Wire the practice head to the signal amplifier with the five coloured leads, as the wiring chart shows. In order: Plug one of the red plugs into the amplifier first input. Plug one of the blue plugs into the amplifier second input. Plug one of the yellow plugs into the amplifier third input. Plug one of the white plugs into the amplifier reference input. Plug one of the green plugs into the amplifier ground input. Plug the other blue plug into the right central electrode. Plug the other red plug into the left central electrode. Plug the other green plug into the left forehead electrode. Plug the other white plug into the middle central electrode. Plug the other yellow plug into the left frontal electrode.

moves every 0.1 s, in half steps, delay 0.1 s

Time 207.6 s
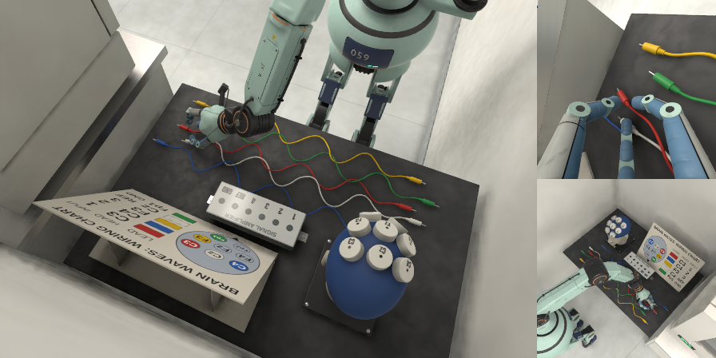C565 R448698390433564537556577469030t500482646i515509646m472519649e524587401

R532482495501504498500m509493499
R517490496m513488497
Rm512488497
R500500500m507492498
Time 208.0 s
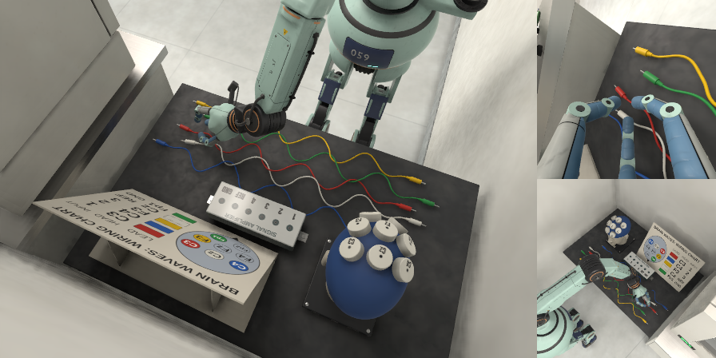C565 R454695388434564538556577468024t500482646i515509646m479514648e528583400

hold
R497500501
R484506502500498500500
R468512505m501500500
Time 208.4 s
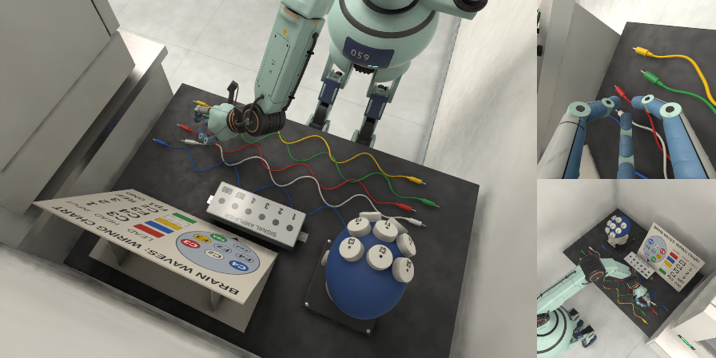C565 R453695389434564538556577468020t500482646i515509646m484509647e528583400

R461518507500498500500
R460522508500496500500
R470526510
R483528506499498502500
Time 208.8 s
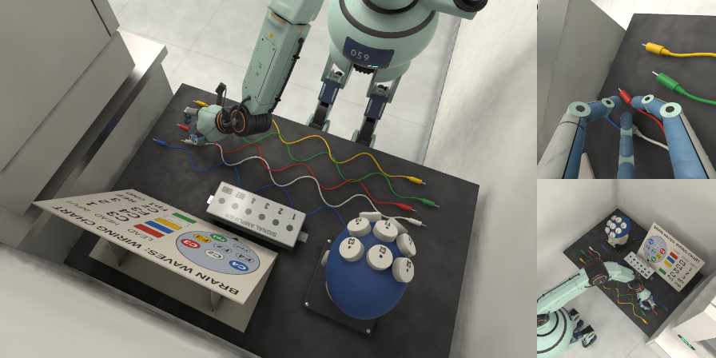C565 R445699390433564537557577469019t500482646i515509646m485509647e524587401

R490526503
R497520501m499502500
R500516500m497505501
Rm498503501
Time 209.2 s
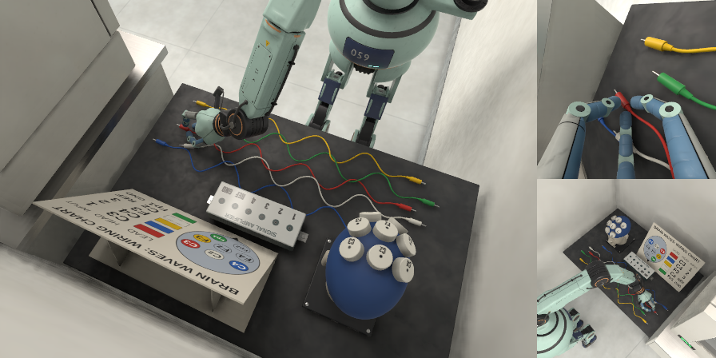C565 R444703391432564536556577469017t500482646i514506646m486506646e522592401

Ri501504501m497504501
Rm497505501
Ri489497498m510496498
Ri484494494m516494494
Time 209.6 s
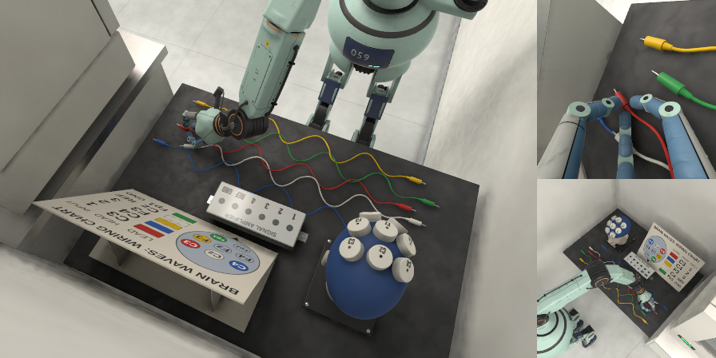C565 R444703391432564536556577469016t500482646i514506646m486506645e522592401

Ri486495494m514494494
Ri493499497m510498496
Ri493502498
Rm511499496
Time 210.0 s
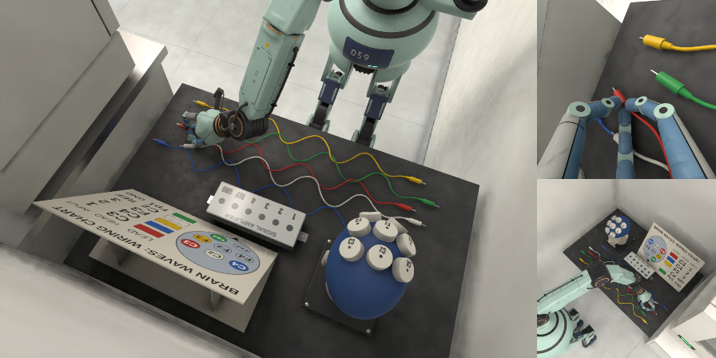C565 R444704391432564536556577469007t500482646i508502644m492502645e522593401

Rm511498495
Rm511497495
hold
hold
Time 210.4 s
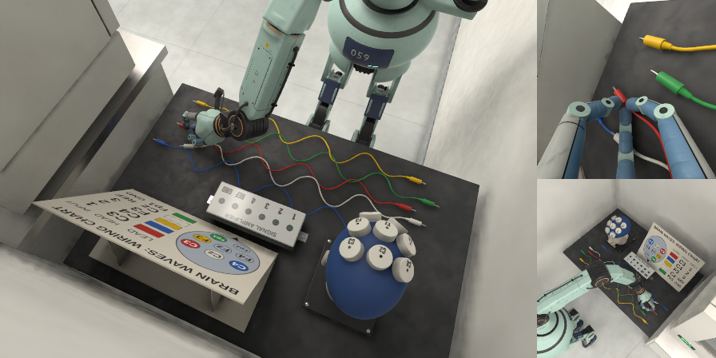C565 R444704391432564536556577469007t500482646i509503645m494502645e522592401

Ri486495491m511496492
Ri485495490m514496490
Ri485495491m517496489
Rm521497486
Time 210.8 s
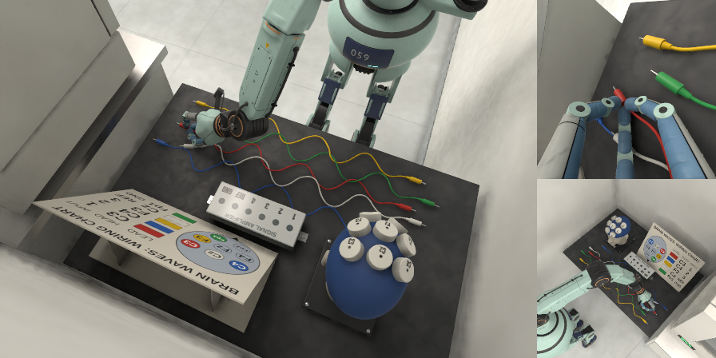C565 R444704391432564536556577469006t500482646i508501644m494500643e522592401

Rm522500486
Rm523502486
hold
hold
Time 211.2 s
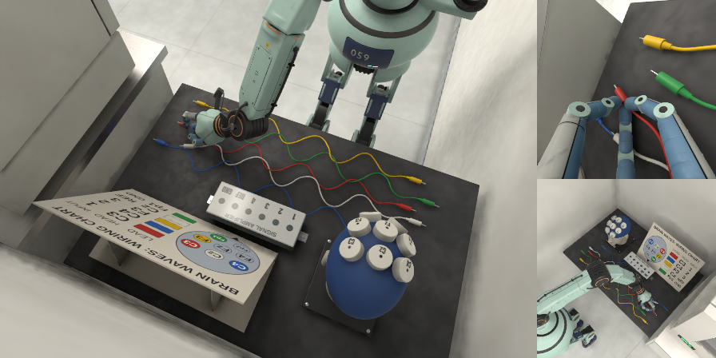C565 R444704391432564536556577469005t500482646i510500644m497501643e522592401

hold
Rm502496497
Rm502490495
Rm504486493
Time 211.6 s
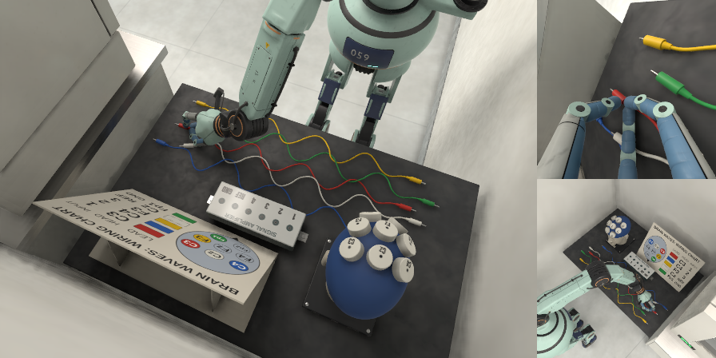C565 R444704391432564536556577469005t500482646i509499644m498503642e522592401

Rm510487489
Rm515489487
Ri488501494m518494487
Rm520498487
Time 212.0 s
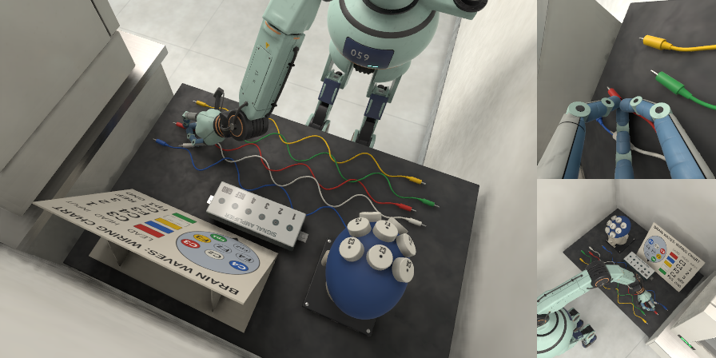C565 R444704391432564536556577469006t500482646i505495642m494497642e522592401

Ri514513505m488514506
Rt500499500i516515505m484514506
R503500499i513513504m485513506
Ri504507502m491507503
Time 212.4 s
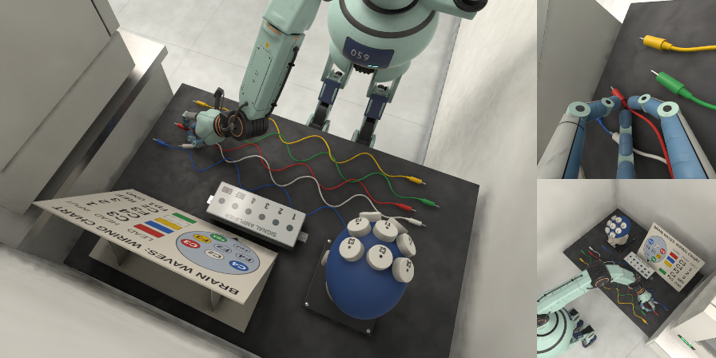C565 R444704391432564536556577469016t500482646i515505645m487505645e522592401

R502500501499500497500i501506502m495506502
R502486505495500490500i500506502m496506502
R505470508492500482500i500506502m497506502
R505460510488502476500i500502501m500502501
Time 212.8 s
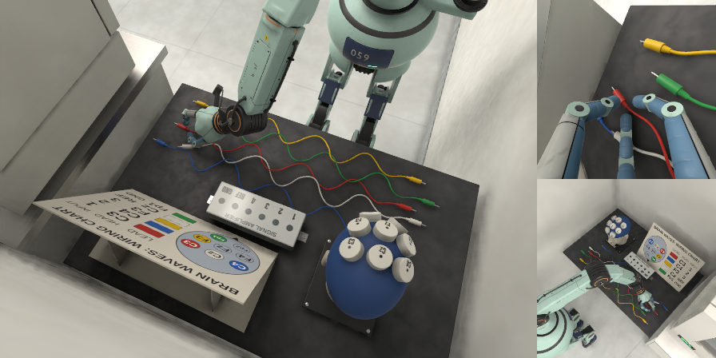C565 R444701391435568535560573468024t500481646i517510647m482511647e522590402

R506460511487502473500i499499500m502498500
R506462511487502478500i499497499m503497499
R505470508491500484500
R502484505
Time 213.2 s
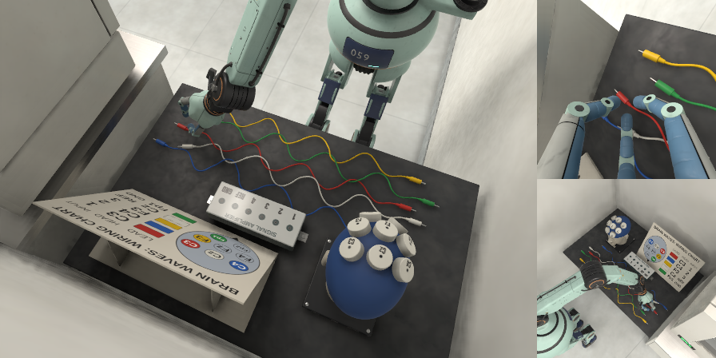C565 R446694393448580529570560461023t500481646i516510647m483510647e522578409

hold
hold
hold
hold
Rt500485500
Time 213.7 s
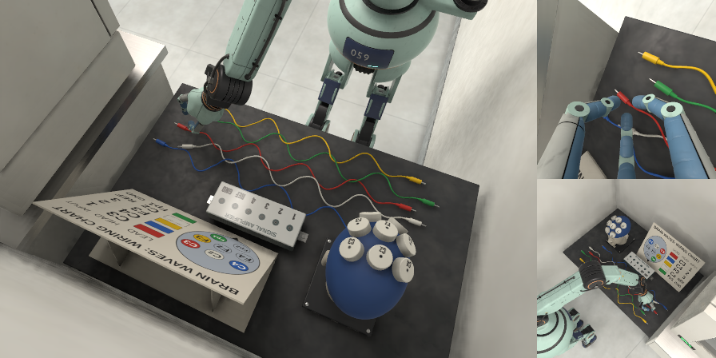C565 R446692394449582528571558460022t500481646i516509647m484510647e522575411

hold
hold
hold
hold
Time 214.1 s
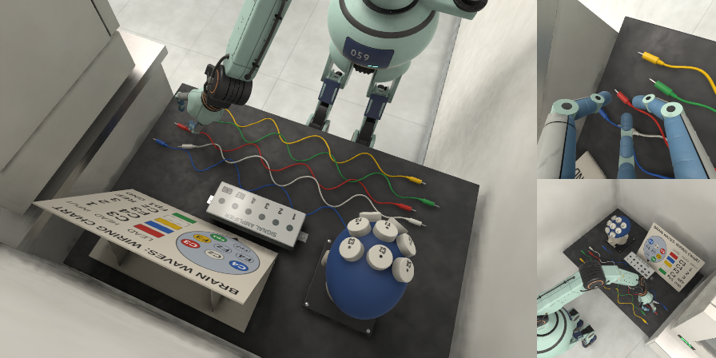C565 R446692394449582528571558460032t500466646i516509647m484510647e522575411

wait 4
R485508501501502498500
R471518502
R463526503498504499500
R463530503498504499500
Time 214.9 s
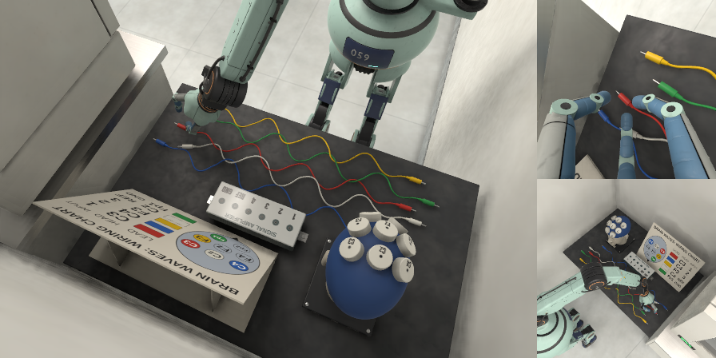C565 R443694394450582529572557460032t500466646i516509647m484510647e520578411

R471530502
R480528501
R489524500
R497520501
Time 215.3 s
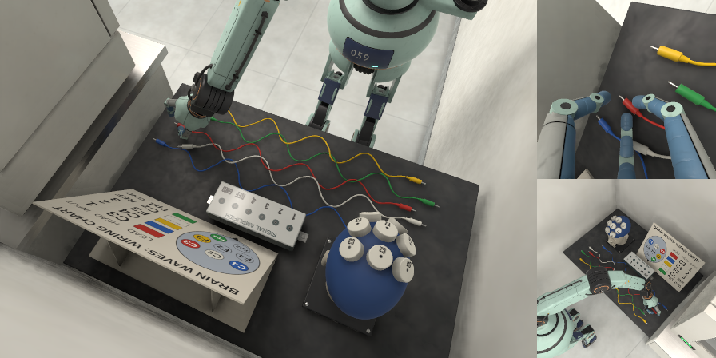C565 R437701394452582529571557458032t500466646i516509647m484510647e516586410

R500512500
hold
Ri500502501
Rm499502501
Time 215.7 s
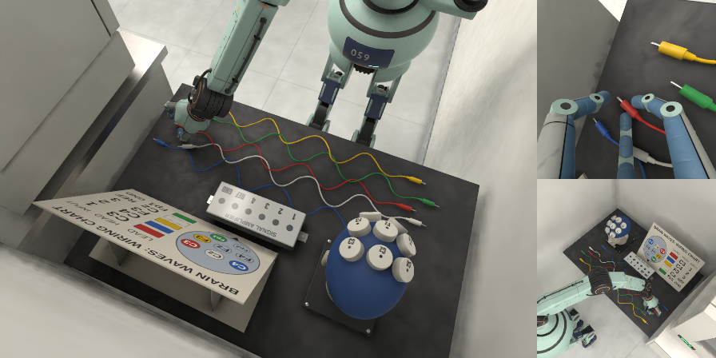C565 R437703394451582529571557458030t500466646i516507646m485508646e515588410

Ri490496499m510495499
Ri485493494m514493495
Ri487494495
R500500500i491498496m509499496
Ri492501497m509501497
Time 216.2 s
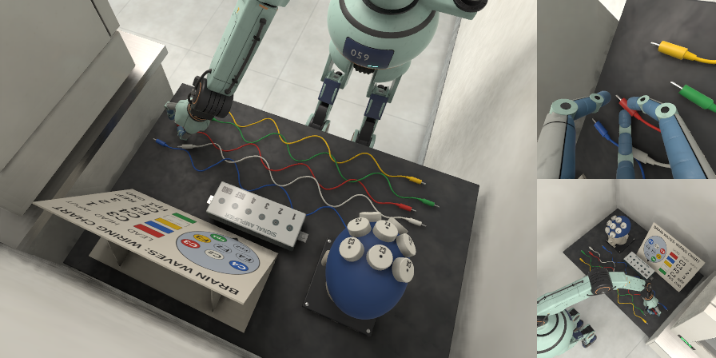C565 R437703394451582529571557458022t500466646i511504646m489504646e515588410

hold
hold
hold
hold
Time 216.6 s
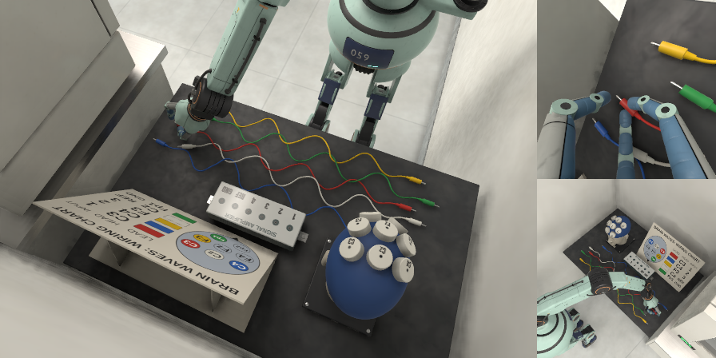C565 R437703394451582529571557458023t500466646i511504646m489505646e515588410

hold
Ri483493491m516493490
Ri482493490m517492489
Rm517493490
Ri484498492m517497492
Rm517499492
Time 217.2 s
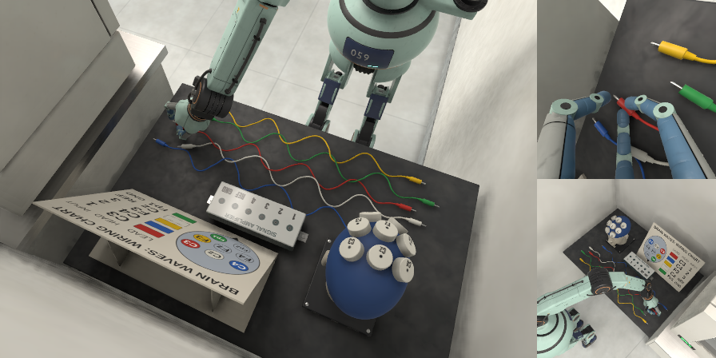C565 R437703394451582529571557458021t500466646i510500645m489500645e515588410

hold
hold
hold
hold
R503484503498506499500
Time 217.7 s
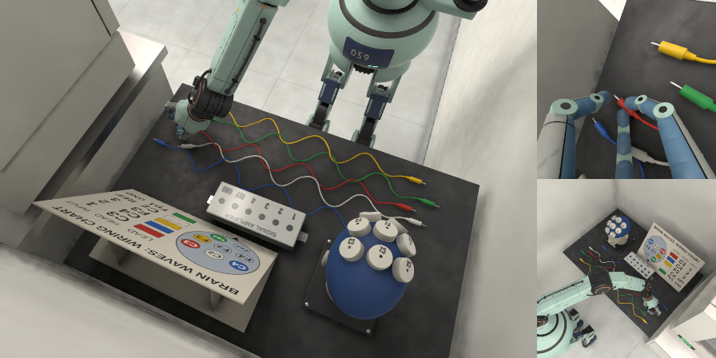C565 R437703394451582529571557458021t500466646i510500645m489501645e515588410

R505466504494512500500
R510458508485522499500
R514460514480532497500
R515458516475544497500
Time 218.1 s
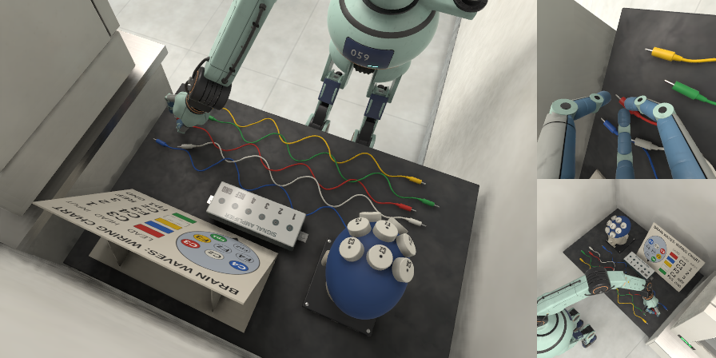C565 R438697396455585528565553446019t500466646i509500645m490502645e516583412

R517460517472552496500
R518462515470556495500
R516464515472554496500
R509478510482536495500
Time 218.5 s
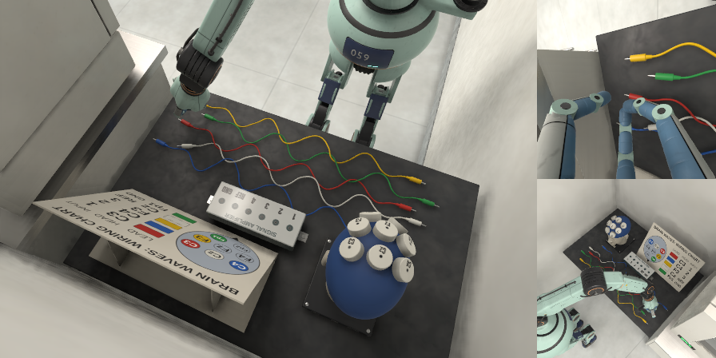C565 R443688399467591525539537416014t500466646i505500643m494502643e517574417

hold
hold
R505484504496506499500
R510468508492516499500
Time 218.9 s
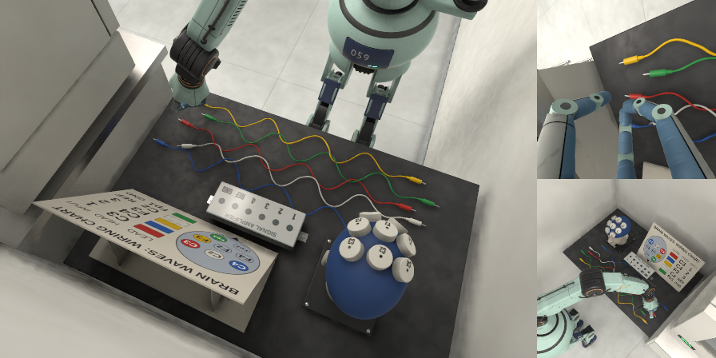C565 R444686400472593523530531410014t500466646i505500643m494502643e517572419

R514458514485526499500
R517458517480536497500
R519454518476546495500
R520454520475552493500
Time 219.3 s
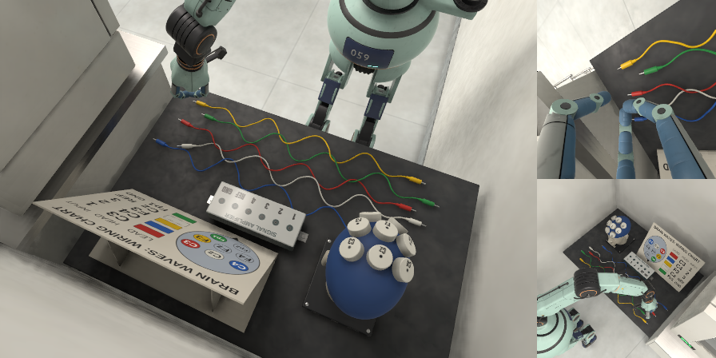C565 R447679402476595518513522403014t500466646i505500643m494502643e520564423

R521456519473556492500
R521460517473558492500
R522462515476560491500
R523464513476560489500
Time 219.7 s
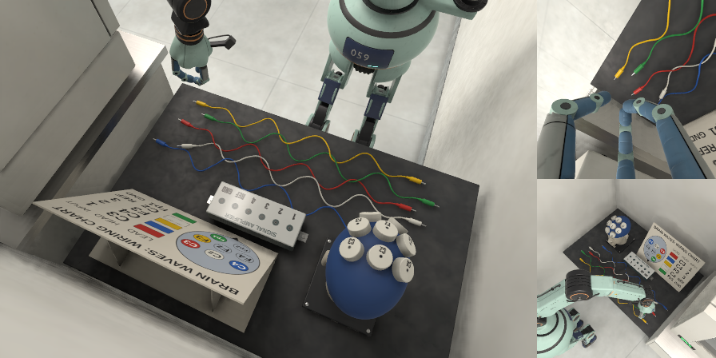C565 R452668406487599505467501406014t500466646i505500643m494502643e523556431

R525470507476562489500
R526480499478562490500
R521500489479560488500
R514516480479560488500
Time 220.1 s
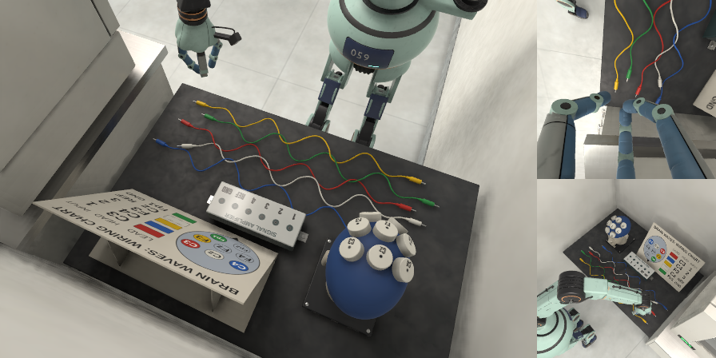C565 R458663406494600493428490431014t500466646i505500643m494502643e527550436

R509526478480560486500
R504530478480560486500
R502530477480560486500
R502528477482562485500
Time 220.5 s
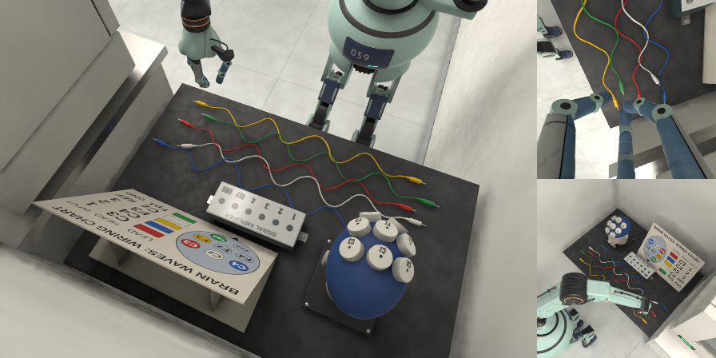C565 R459668402497598481406491466014t500466646i505500643m494502643e525552436

R500528478483560483500
R499530480483560483500
R499530480483562483500
R500528478483560483500
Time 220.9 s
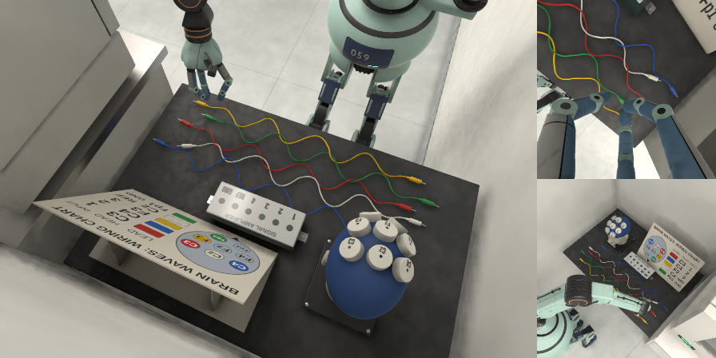C565 R460675396498595469402504519014t500466646i505500643m494502643e521555436

R500530478483560483500
R500532478484560481500
R499530476482560480500
R497530475483560478500
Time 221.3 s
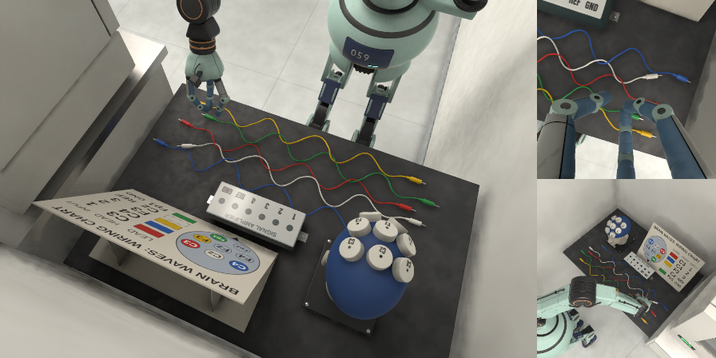C565 R459681391494591459422521559014t500466646i505500643m494502643e518559434

R497530475484558479500
R497532475484558479500
R497532473483560478500
R497534469483560476500
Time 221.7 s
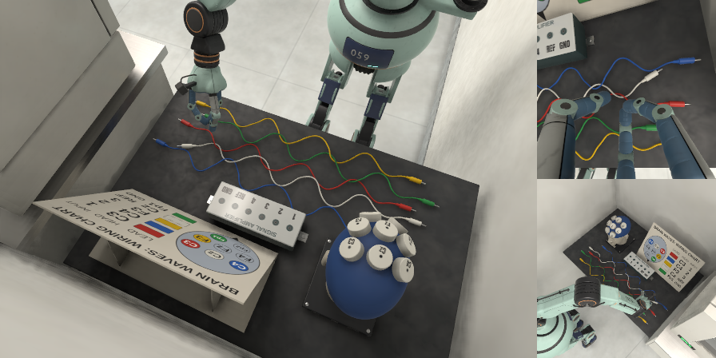C565 R458688385489587452460540582014t500466646i505500643m494502643e515564432

R496534466483558476500
R493536463485558477500
R490532458484556479500
R487530455484550479500
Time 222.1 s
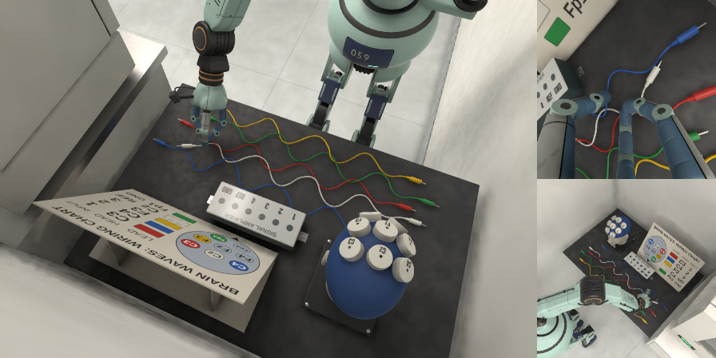C565 R457696377482584449506553585014t500466646i505500643m494502643e513570427

R483524449489538485500
R478516445493526491500
R481510450495512496500
R483506459
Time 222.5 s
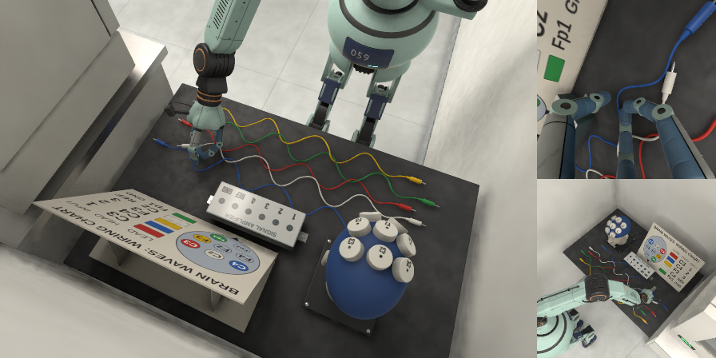C565 R453700366477582448533557575014t500466646i505500643m494502643e512577421

R490500477
hold
hold
hold
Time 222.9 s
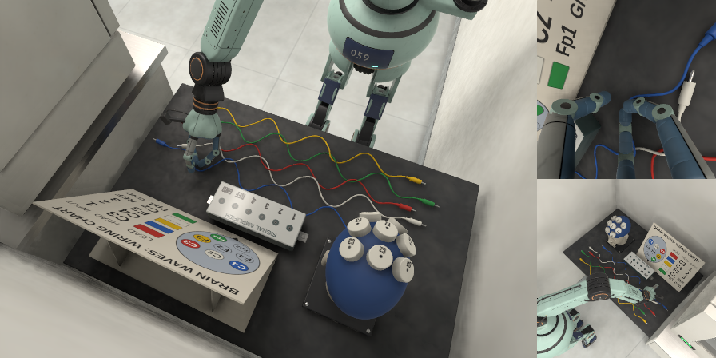C565 R451701362477582447533557575014t500466646i505500643m494502643e512580419

R499480502t500505500i508508503m492506503
R499462502502498501500t500512500i511509503m490507503
R500462504509484505500i510508503
R502474507514468509500t500511500
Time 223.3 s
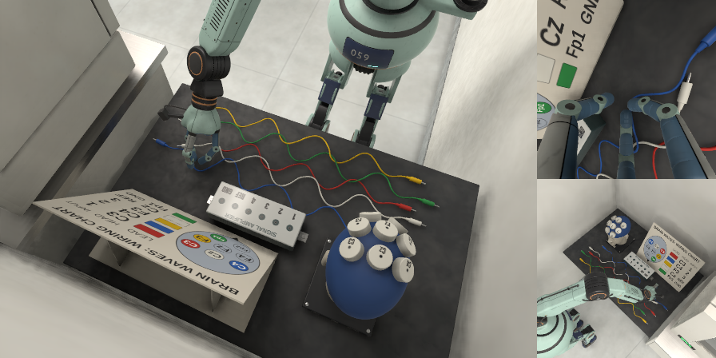C565 R451695362477582448531557576020t500474647i512507645m488506646e513577420

R500480511518454513500t500504497i493496496m507496496
R499482513520446516500t500504500i500500501m500501500
R499484515521442517500t500506498i493496497m508496497
R501486515522442515500t500514494i486492491m515492491
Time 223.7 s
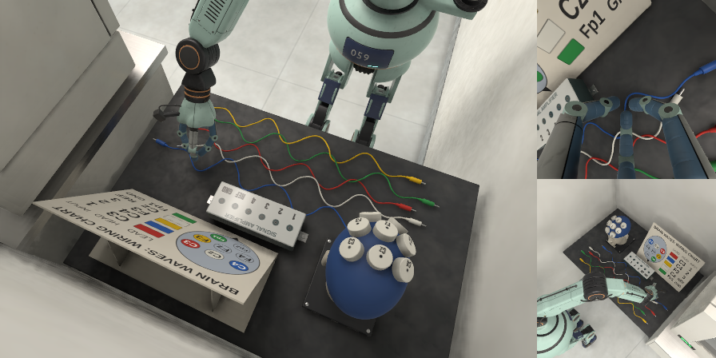C565 R451691365486587453496547588015t500481645i512507645m488507645e514574422

R501490515522440515500t500500501i503502501m496502502
R501492515522438515500
R501492513520438514500
R499492513518440513500
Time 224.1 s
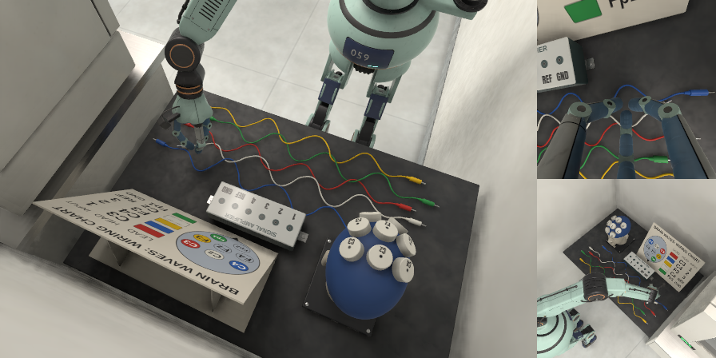C565 R452689369495593463451530582014t500484646i512507645m487507646e513574422

R499494513518440513500i502501501
R502494511521440512500
R502494511519440512500
R502494511520438510500
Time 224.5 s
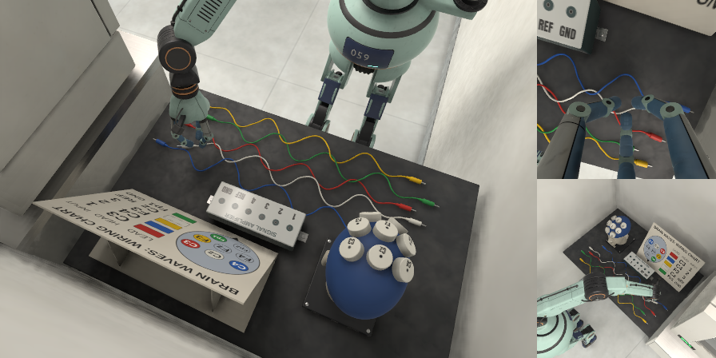C565 R452688372500597476417514554019t500483646i515508646m485508647e513576421

R502496511520438510500
R502496511520438510500
R502496511519438507500
R502496511519438507500
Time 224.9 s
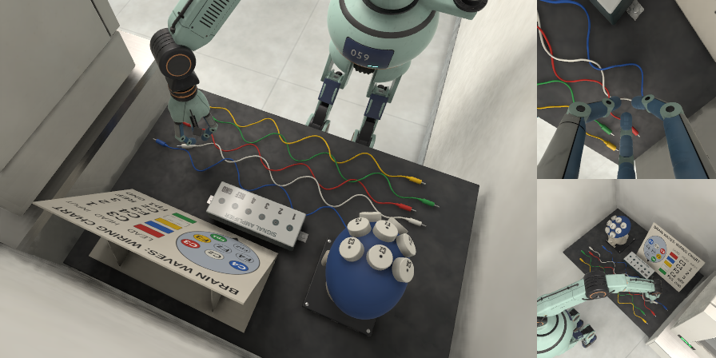C565 R452687375501599490401502512019t500483646i515508646m485508647e514577419

R502496511521438508500
R502496511521438508500
R503498510519438505500
R502498511519438505500
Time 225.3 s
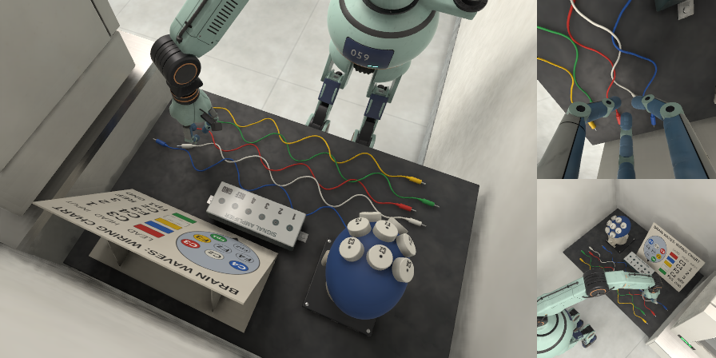C565 R453686378497600504406499465019t500483646i515508646m485508647e515578416

R504498512522440504500
R504498512522438504500
R505498510522438504500
R502498511522438504500
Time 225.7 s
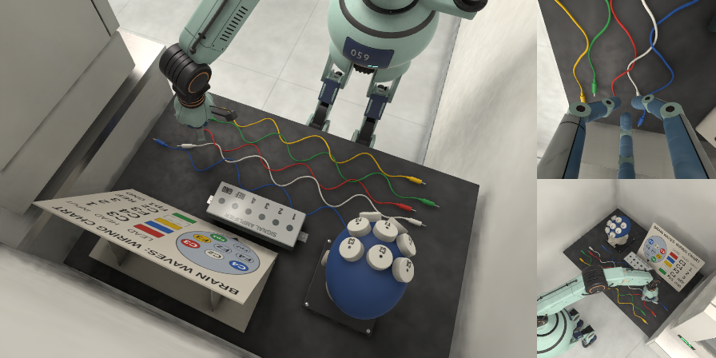C565 R453685381489598516432505426019t500483646i515508646m485508647e518577414

R504498512523438502500
R504498512523438502500
R504498512523440502500
R504500512525440503500
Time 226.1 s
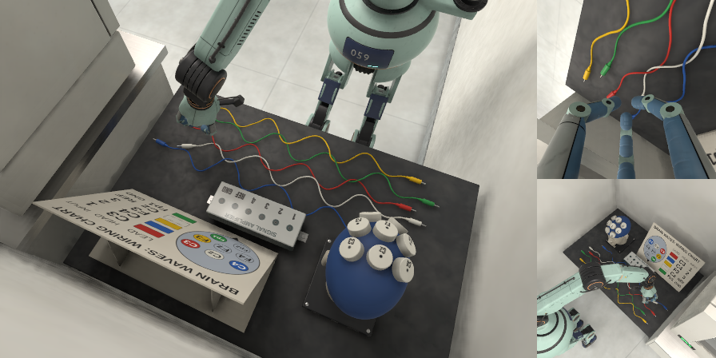C565 R453685383479595524467516407019t500483646i515508646m485508647e521574412

R503500514525440503500
R505500515525440503500
R505500515526440504500
R504500517526440504500
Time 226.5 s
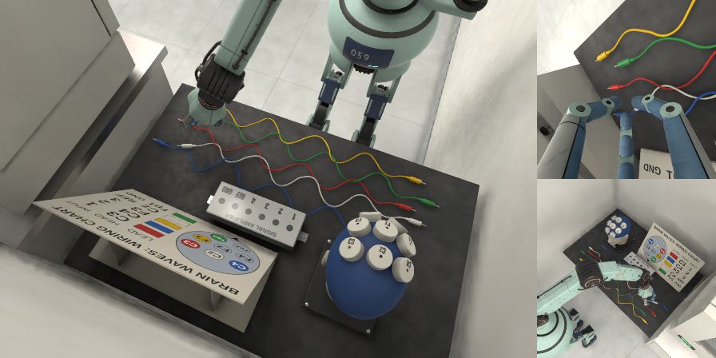C565 R454685387464589528516535408019t500483646i515508646m485508647e525571411

R504502517526440504500
R504504519526442504500
R504504519528442504500
R504506519528442504500
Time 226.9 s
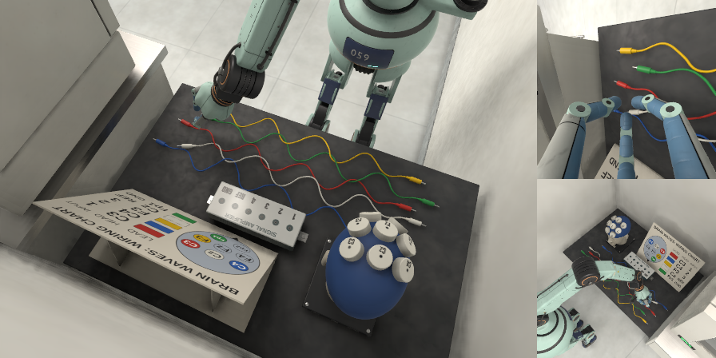C565 R454685391450583525552553433019t500483646i515508646m485508647e528568411

R502510518528446504500
R498514516526450504500
R497518514522456504500
R496520509518464505500
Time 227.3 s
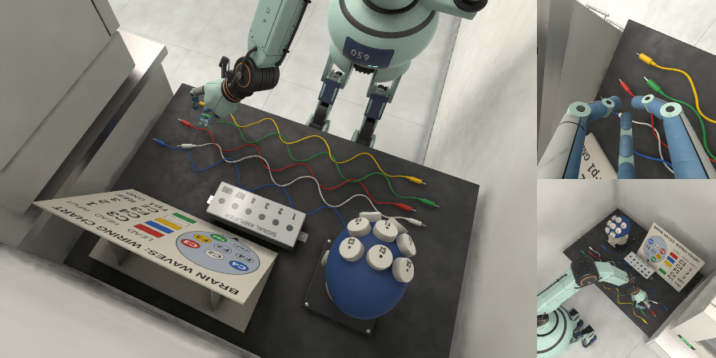C565 R454687394439577519571564470019t500483646i515508646m485508647e528566412

R493526506509478504500
R490532505504492501500
R492522503
R497508501
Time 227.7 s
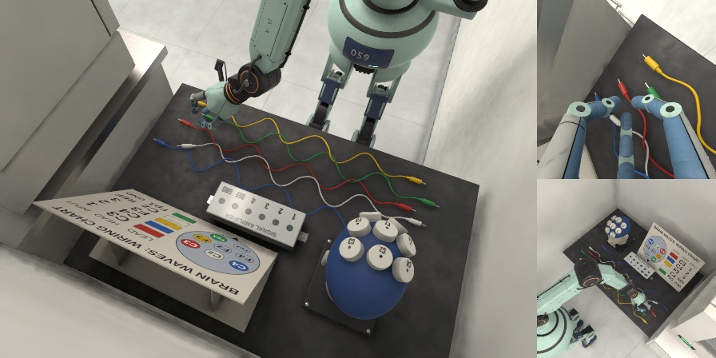C565 R452693396435574515573567484019t500483646i515508646m485509647e526570411

hold
hold
R484508498500502500500
R470516495500504500500
R463524496500506500500
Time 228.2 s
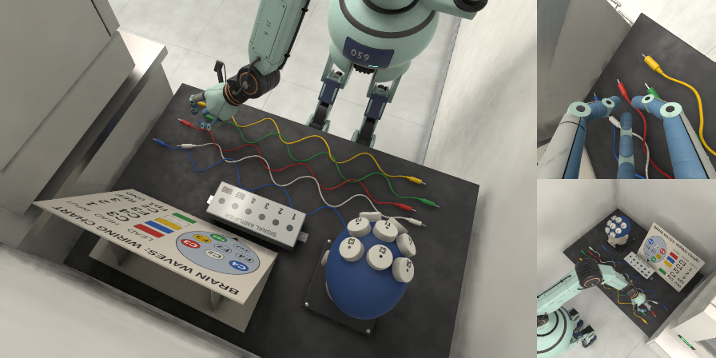C565 R452694396435574515572567483019t500483646i515508646m485509647e525572411

R465528497500506500500
R473530498
R483530500497502501500
R493526502
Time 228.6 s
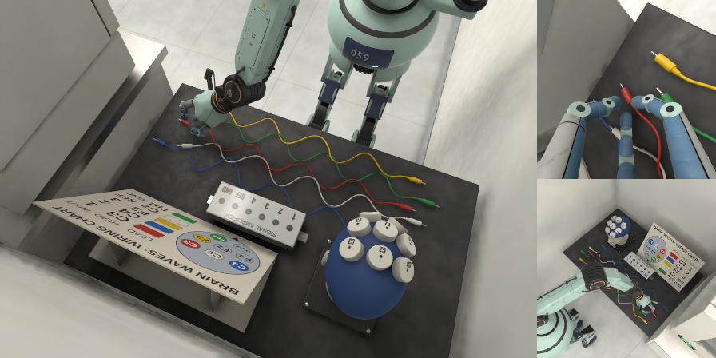C565 R444700395436575518572567481019t500483646i515508646m485508647e520579410

R497520501
R500510500
hold
Ri501504501m499504501
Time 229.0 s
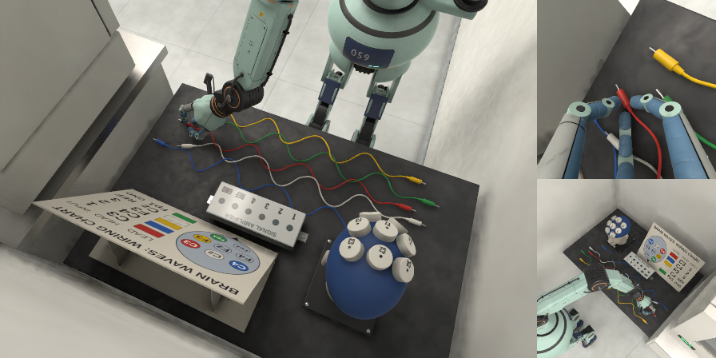C565 R443703395435574518571567479017t500483646i515506645m485506646e519582409

Ri501505502
Ri489497498m511496498
Ri485495495m516495494
Rm514495495
Ri493499498m508499497
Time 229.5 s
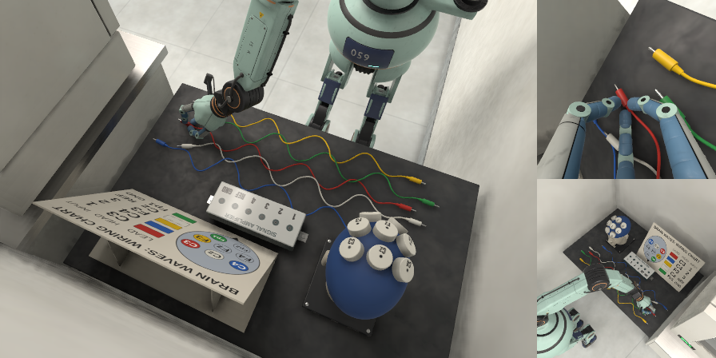C565 R443704395436574518571567479011t500483646i511504645m489504645e519583409

Ri494501498m508501497
hold
Ri494501498m508501497
hold
